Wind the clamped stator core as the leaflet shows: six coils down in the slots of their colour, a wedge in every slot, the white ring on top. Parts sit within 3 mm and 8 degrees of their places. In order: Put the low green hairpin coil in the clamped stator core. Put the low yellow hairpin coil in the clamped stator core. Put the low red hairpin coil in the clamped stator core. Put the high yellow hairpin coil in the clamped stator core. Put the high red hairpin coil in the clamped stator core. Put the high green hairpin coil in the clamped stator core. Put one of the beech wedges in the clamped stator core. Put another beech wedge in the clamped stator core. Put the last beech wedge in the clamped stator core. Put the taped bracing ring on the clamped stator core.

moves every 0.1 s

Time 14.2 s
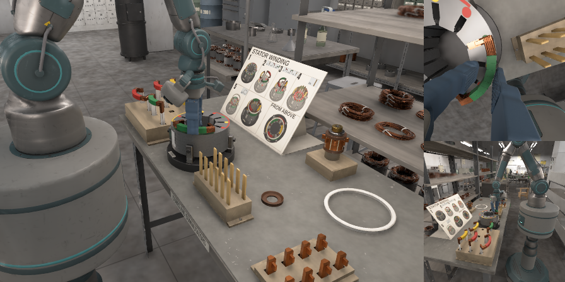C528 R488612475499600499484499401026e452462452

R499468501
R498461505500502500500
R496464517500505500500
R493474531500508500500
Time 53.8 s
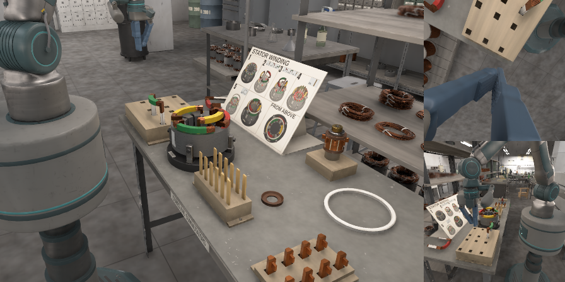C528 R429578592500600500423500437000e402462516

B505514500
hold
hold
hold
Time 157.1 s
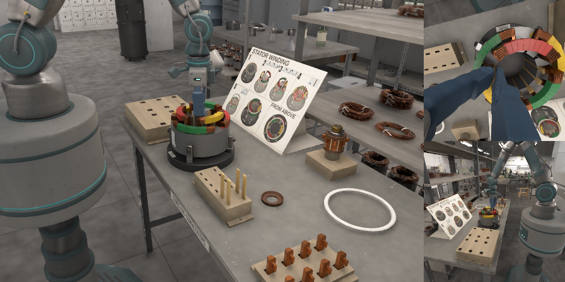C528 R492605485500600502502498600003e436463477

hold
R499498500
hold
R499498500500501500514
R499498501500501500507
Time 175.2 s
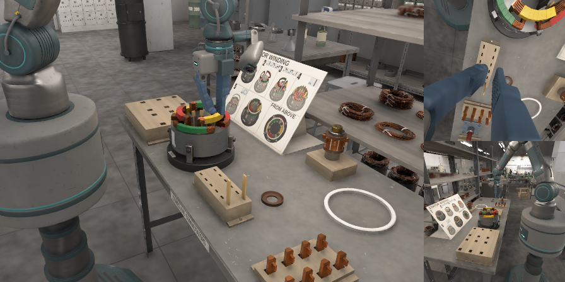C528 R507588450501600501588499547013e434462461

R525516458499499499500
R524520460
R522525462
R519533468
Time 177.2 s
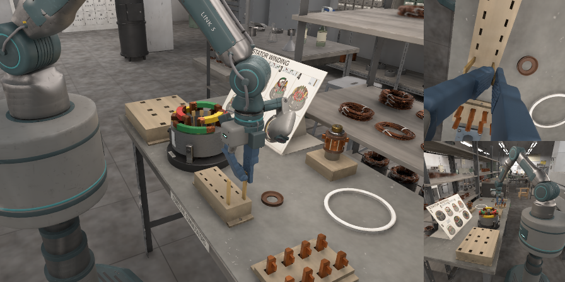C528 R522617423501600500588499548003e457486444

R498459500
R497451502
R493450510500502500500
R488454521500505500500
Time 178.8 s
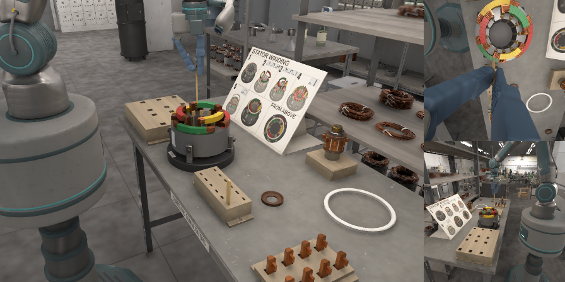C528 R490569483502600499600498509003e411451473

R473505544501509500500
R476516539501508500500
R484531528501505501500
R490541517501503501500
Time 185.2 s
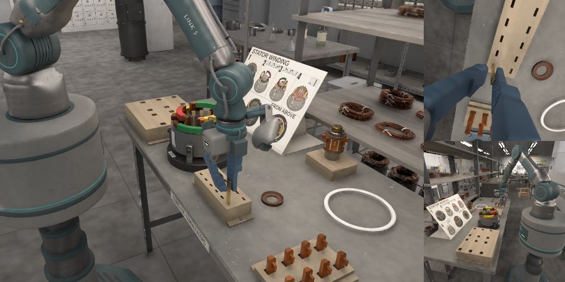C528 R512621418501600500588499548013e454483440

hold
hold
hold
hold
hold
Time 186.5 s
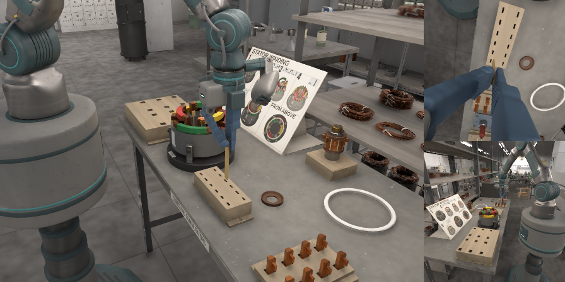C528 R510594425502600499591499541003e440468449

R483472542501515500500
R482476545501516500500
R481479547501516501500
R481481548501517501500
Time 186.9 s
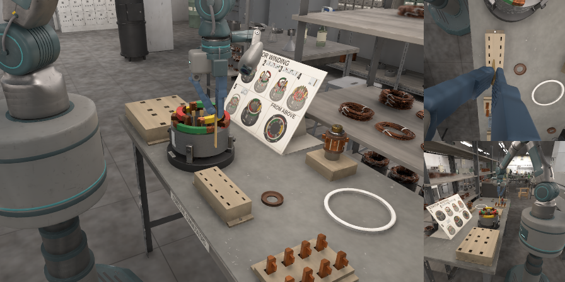C528 R503583444502600499598499518003e429459460

R481483548501517500500
R481484549501517500500
R481486550501517500500
R481487550501517500500
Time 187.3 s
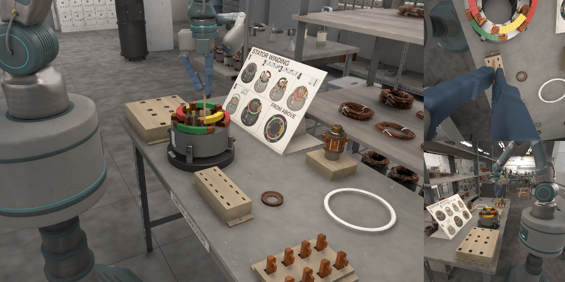C528 R496577466502600499600498492003e419454469

R480490550501517500500
R480493550501518500500
R481498550501518500500
R481505550502517501500
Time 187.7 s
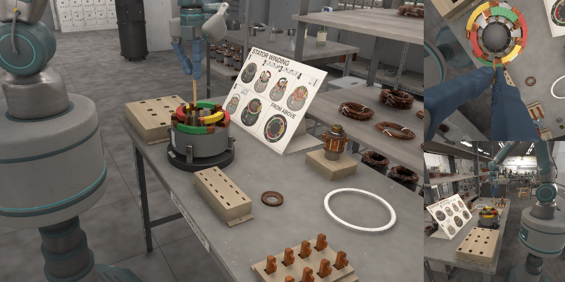C528 R488574487502600498594497466003e412452475

R482515545502515500500
R486526536501513500500
R490532524501509500500
R495532512
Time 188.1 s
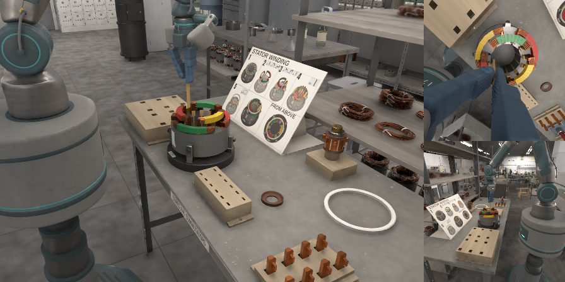C528 R483584503502600499586498449003e416454482

R497524503501501500500
R498510500
hold
hold
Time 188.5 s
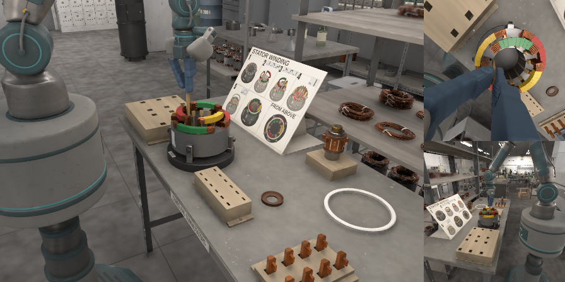C528 R482590504502600500585498448003e420456483

hold
R499500500
hold
hold
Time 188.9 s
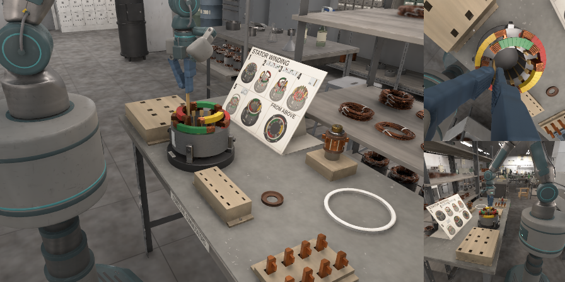C528 R482591504502600499586498448003e421456483

hold
R496500502
R494502503500501499500
R495503502
R497503501
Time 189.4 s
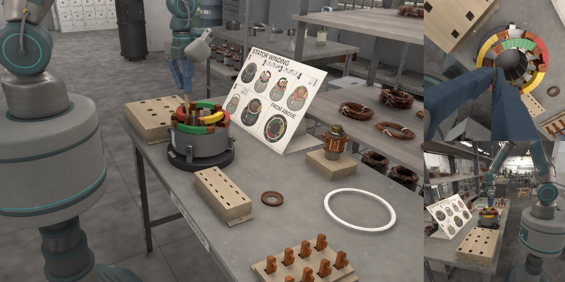C528 R481592505503600499585497448003e420456484

R498504500
R498505500
hold
R499500500
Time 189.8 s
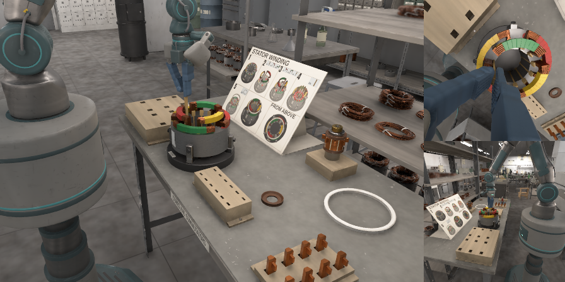C528 R481594505502600499585498448003e422456484

hold
hold
R499512500
R499524500
R499526500
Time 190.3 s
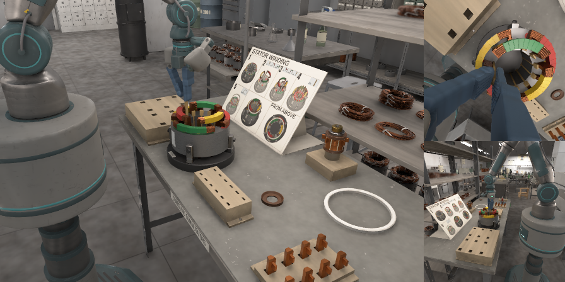C528 R481600505502600499585498448003e426459486

R498519500
R498509500
hold
hold
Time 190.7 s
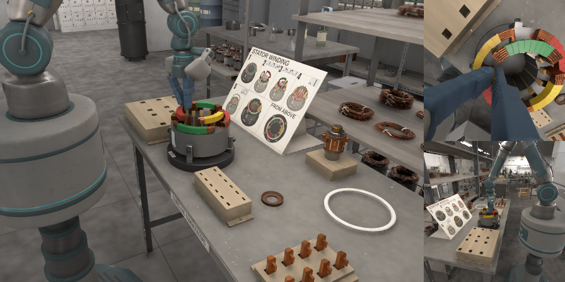C528 R481605506502600499585498448003e430461487

R500498499500500500514
R501497498500500500509
R501490498
R500480499500499500500
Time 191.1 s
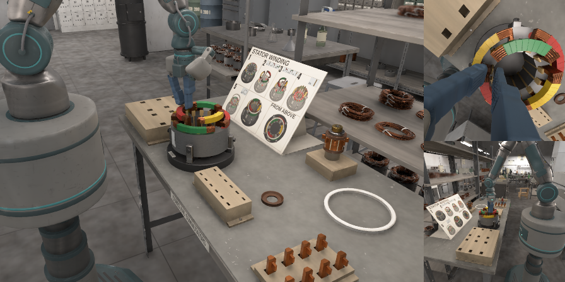C528 R482603505502600500585498448015e429460487

R504468499500493499500
R512462499499484498500
R522465498499472497500
R530474498499462496500
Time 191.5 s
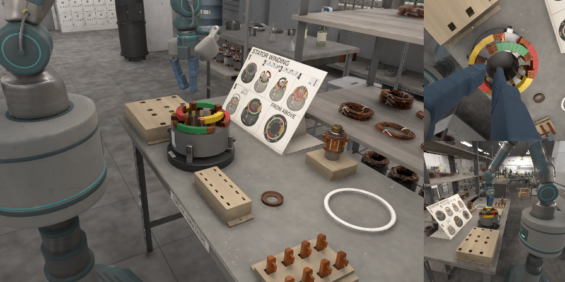C528 R487589504505600500595495469015e421456483

R534484498499457495500
R535491498500456495500
R534496498501456494500
R534499498503456494500
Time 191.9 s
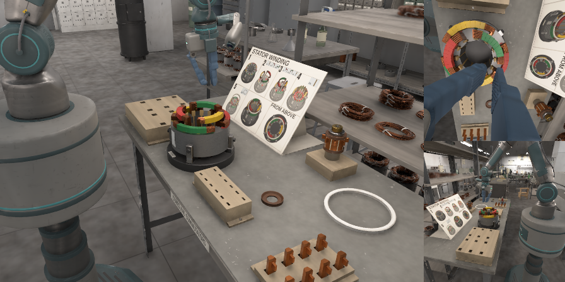C528 R503585503511599505593488534015e426458481

R533502498503456495500
R533504498504456495500
R533505499505455495500
R533506499505455496500
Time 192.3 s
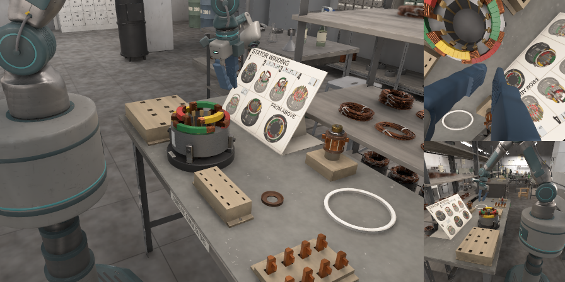C528 R518587502510598518552480583015e438464479

R532507499506456497500
R531507499506456498500
R531507498506455499500
R531509498506455500500
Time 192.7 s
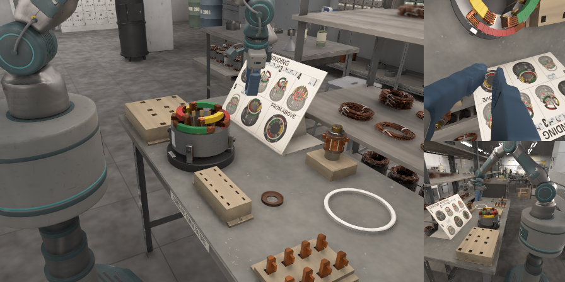C528 R532590502496596528489472595015e454478476

R531511497506456501500
R529513497506458502500
R522515497504467502500
R514516498502477501500
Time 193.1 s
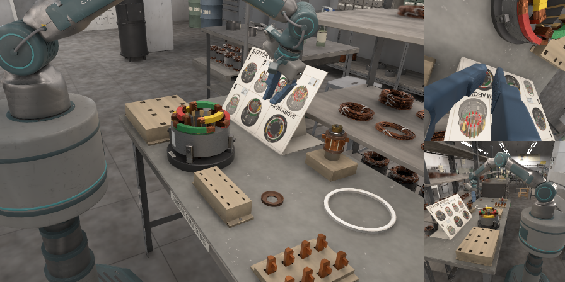C528 R545596500476593527439464570015e471501476

R506509499501488500500
hold
R498498500
hold
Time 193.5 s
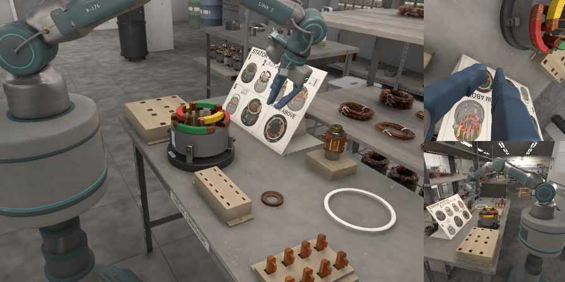C528 R547599500473593525431463563015e474507476

R499499501500500500500 B500499500
R499499500 B498494500
B494483500
B490470500
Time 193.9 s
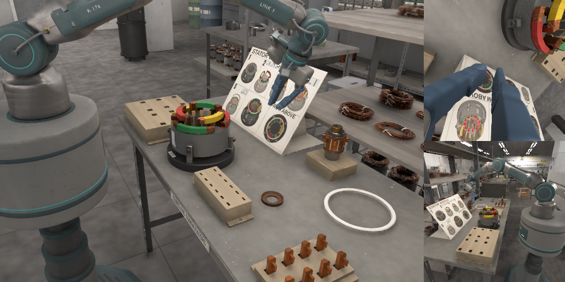C528 R548599497473593525431463563015e476508473

B487459500
B484451500
B482445500
B481441500
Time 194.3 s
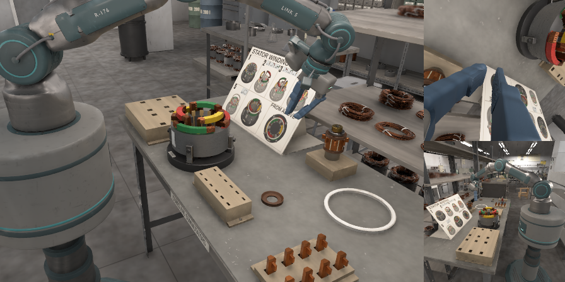C528 R559599478473593525432463563015e487508454

B480440500
B481442499
B483446499
B485453500
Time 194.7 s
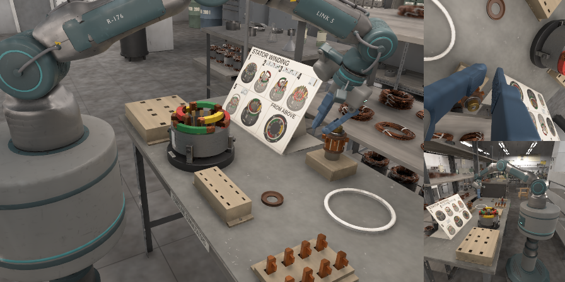C528 R572599455473593526432463563015e500507432

B488463500
B491475500
B495487500
hold
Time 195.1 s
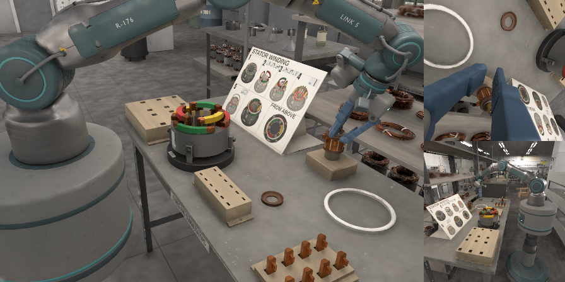C528 R578599444473593526432463563015e505507421

hold
hold
hold
hold
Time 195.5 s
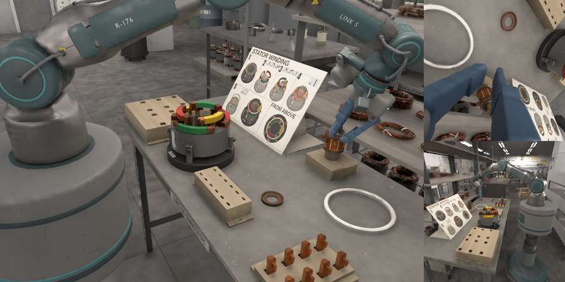C528 R578599444473593525432463563015e506507421

hold
hold
R499512499
R500527498500501500500
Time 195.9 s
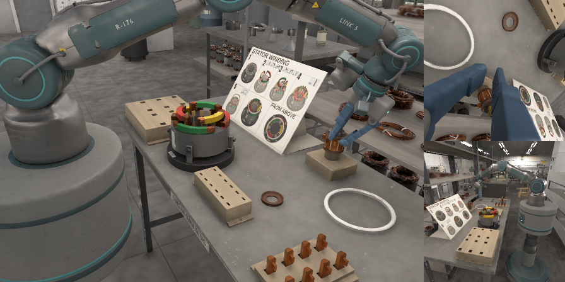C528 R578603444473593525432463563015e506508421

R502540497500502500500
R502545497
R501549498500501499500
R500547499
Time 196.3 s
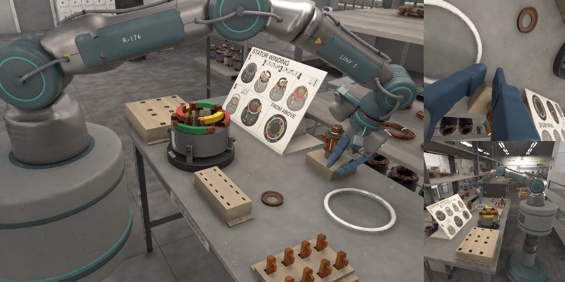C528 R580624443473593526433463564015e510520420

R499538499500501499500
R498528499
R498514499
hold
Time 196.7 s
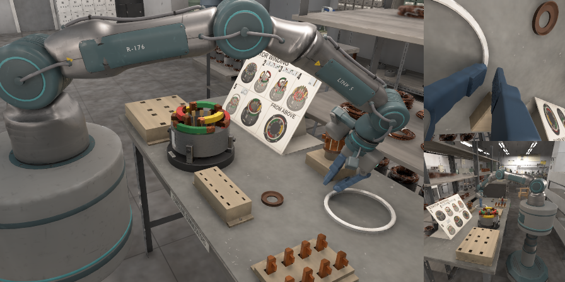C528 R580634443474593526433463565015e512529420

R499498500
hold
hold
R498507500
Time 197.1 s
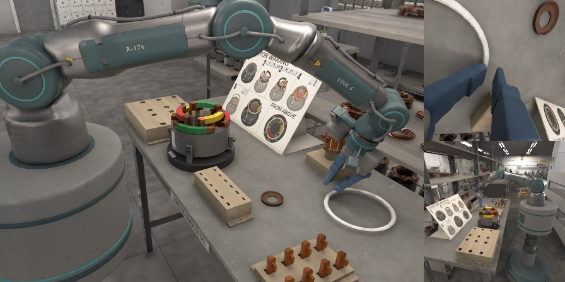C528 R580634443474593526433463565015e512529420

R498516499
R498518499
R498514500
R498511500
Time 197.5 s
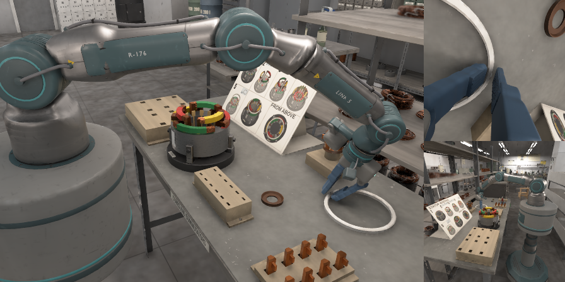C528 R580642443474593526433463565015e513534420

R498508500
R498504500
R498501500
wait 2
R498501500
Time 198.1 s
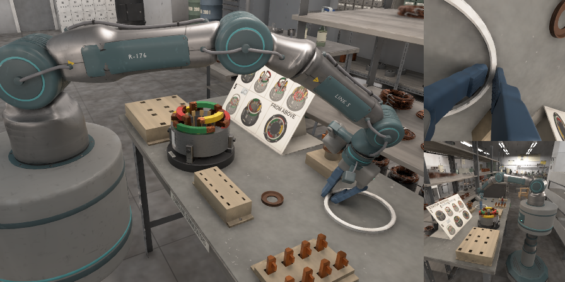C528 R580644442474593526433464565014e514536420

R498502500
hold
hold
hold
R497502501501500501487
